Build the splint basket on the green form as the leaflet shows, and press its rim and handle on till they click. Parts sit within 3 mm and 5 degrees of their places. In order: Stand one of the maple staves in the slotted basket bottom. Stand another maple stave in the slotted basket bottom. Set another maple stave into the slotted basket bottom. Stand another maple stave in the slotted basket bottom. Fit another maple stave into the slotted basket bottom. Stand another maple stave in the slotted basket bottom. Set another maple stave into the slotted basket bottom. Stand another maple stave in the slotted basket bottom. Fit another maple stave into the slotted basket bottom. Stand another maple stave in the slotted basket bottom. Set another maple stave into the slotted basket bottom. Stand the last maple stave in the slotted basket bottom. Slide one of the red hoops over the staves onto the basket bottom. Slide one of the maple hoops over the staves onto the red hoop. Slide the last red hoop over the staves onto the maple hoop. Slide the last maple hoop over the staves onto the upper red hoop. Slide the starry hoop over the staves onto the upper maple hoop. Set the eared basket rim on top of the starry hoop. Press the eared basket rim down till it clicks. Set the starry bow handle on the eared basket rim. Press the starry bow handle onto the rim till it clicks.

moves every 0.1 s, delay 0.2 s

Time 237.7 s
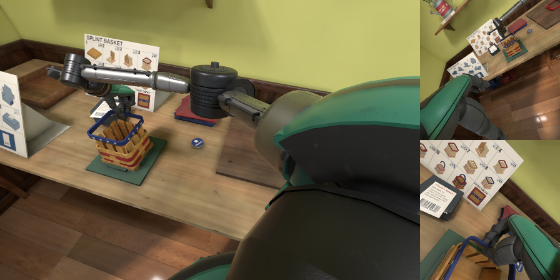C547 R422600374499600498527503596000t516539624i524554625m507554625r490543556l478542551e499548331 L355520212500600499491499400096t515512623i521394624m504394625r487393622l472396602e398524147 E456545

R501502500
R501504500500501500500
R501505500500502500500
R501505500
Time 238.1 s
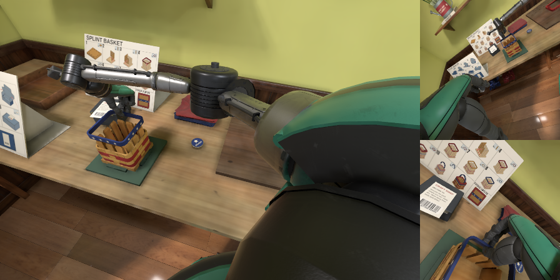C547 R422600374499600498527502596000t516539624i524554625m507554625r490543556l478542551e499548331 L355520212500600499491499400096t515512623i521394624m504394625r487393622l472396602e398524147 E456545

R501505500499501499500
R501505499499501499500
R501505499
R500506499
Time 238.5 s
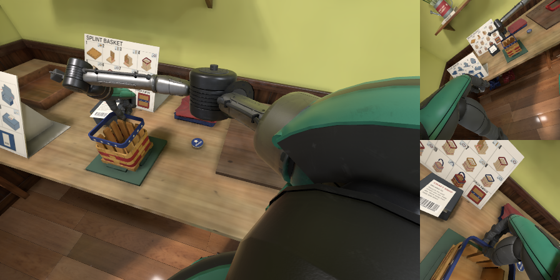C547 R422602374499600497529503596000t516539624i524554625m507554625r490543556l478542551e499549330 L355520212500600499491499400096t515512623i521394624m504394625r487393622l472396602e398524147 E456545

R500506500
R500505500
R501505500
R500506500
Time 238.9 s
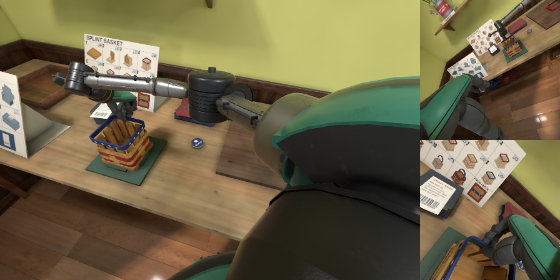C547 R422605374500600497529503596000t516539624i524554625m507554625r490543556l478542551e498550329 L355520212500600499491499400096t515512623i521394624m504394625r487393622l472396602e398524147 E456545

R500506500
R500506500
R501506500
hold
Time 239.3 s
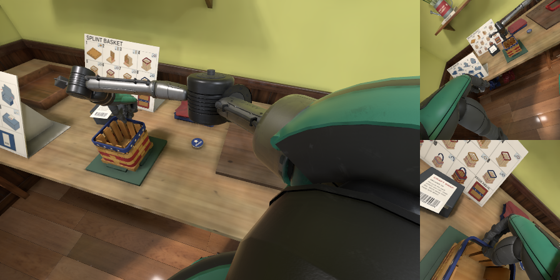C547 R422607374500600497529503596000t516538624i524554625m507554625r490543556l478542551e498551329 L355520212500600499491499400096t515512623i521394624m504394625r487393622l472396602e398524147 E456545

hold
hold
hold
hold
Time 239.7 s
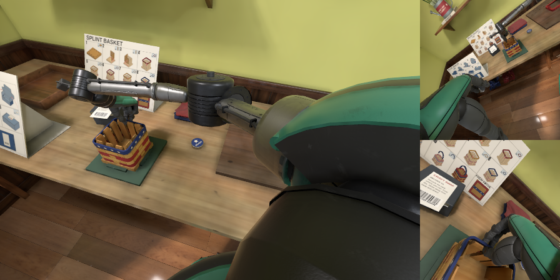C547 R422609374500600497529503596000t516538624i524554625m507554625r490543556l478542551e498552329 L355520212500600499491499400096t515512623i521394624m504394625r487393622l472396602e398524147 E456545

R500499500
hold
hold
R500500500
R500505500
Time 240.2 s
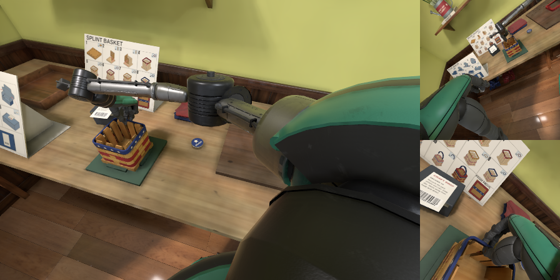C547 R422609374500600497530503595000t516538624i524554625m507554625r490543556l478542551e498552329 L355520212500600499491499400096t515512623i521394624m504394625r487393622l472396602e398524147 E456545

R500510499t501511496i498495498m499496498
R501508499t500504499i499498499m500498499
R501503500t500499500i500501500m500501500
Rt500499500m500501500
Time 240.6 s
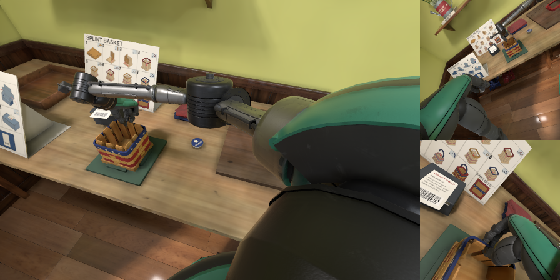C547 R422611374500600497529503596001t516538624i524554625m506554625r490543556l478542551e497553328 L355520212500600499491499400096t515512623i521394624m504394625r487393622l472396602e398524147 E456545

R500500500t500498500i500502500m500502500
Rt500498500i500502500m500503500
Rt500495500i500506500m500505500r500499502l500499501
Rt500497500m500505500l501497503
